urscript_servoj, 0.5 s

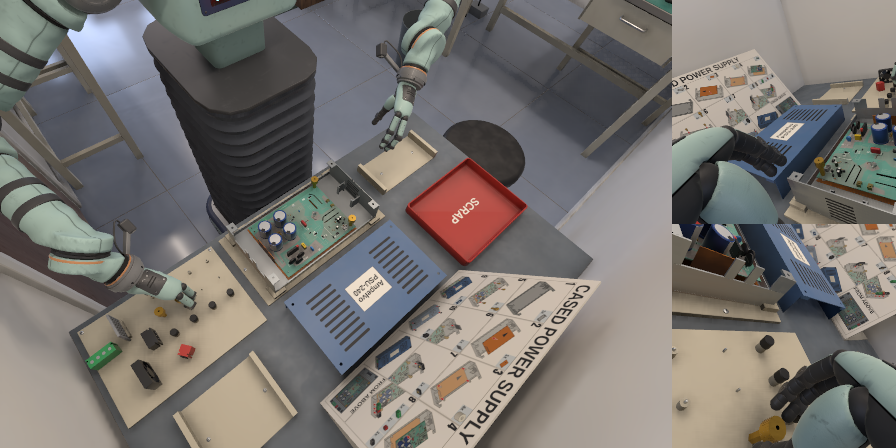R joints -5 62 -10 99 89 -51 -14, 381 -413 34, -1 1 -100, 86 50 0, 28, tips 12 19 104, 18 59 105, 3 60 106. L joints 56 74 -83 124 47 -14 65, 379 123 152, -12 -49 -86, -83 53 -18, 78, tips 12 6 104, 18 -84 105, 3 -85 106. Torso joints 322. Base. Camera 699 -352 731, -31 37 -88, 65 75 8
servoj([-0.0794, 1.0774, -0.1790, 1.7202, 1.5579, -0.8938, -0.2442]) # right
rq_move(167) # right
set_thumb([0.012, 0.019, 0.104]) # right
set_index([0.018, 0.059, 0.105]) # right
set_middle([0.003, 0.060, 0.106]) # right
servoj([0.9850, 1.2964, -1.4419, 2.1602, 0.8243, -0.2427, 1.1428]) # left
rq_move(9) # left
set_thumb([0.012, 0.006, 0.104]) # left
set_index([0.018, -0.084, 0.105]) # left
set_middle([0.003, -0.085, 0.106]) # left
set_torso([0.322])
set_base([0.000, 0.000, 0.0000])

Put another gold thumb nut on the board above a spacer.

servoj([-0.0789, 1.0764, -0.1795, 1.7189, 1.5539, -0.8924, -0.2448]) # right
rq_move(204) # right
set_thumb([0.012, 0.025, 0.104]) # right
set_index([0.018, 0.053, 0.105]) # right
set_middle([0.003, 0.052, 0.106]) # right
set_thumb([0.012, 0.007, 0.104]) # left
set_index([0.018, -0.085, 0.105]) # left
set_middle([0.003, -0.084, 0.105]) # left
